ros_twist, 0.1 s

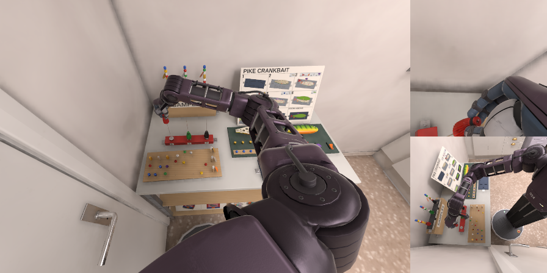R 582 -149 200, 0 0 -100, 96 27 0, 9, tips 12 28 104, 20 49 106, 5 51 105, -9 35 51, -18 34 47. Base. Head -34 54. Camera 112 -43 669, 49 -33 -81, -56 -83 0

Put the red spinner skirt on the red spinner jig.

twist: {linear: {x: -0.002, y: -0.001, z: -0.087}, angular: {x: 0.00, y: 0.00, z: 0.00}}
gripper: {position: 0.000}
thumb: {thumb_x: 0.000, thumb_y: 0.000, thumb_z: 0.000}
index: {index_x: 0.000, index_y: 0.000, index_z: 0.000}
middle: {middle_x: 0.000, middle_y: 0.000, middle_z: 0.000}
ring: {ring_x: 0.000, ring_y: 0.000, ring_z: 0.000}
little: {little_x: 0.000, little_y: 0.000, little_z: 0.000}
cmd_vel: {linear: {x: 0.000, y: 0.000}, angular: {z: 0.00}}
head: {pan: 0.00, tilt: 0.00}
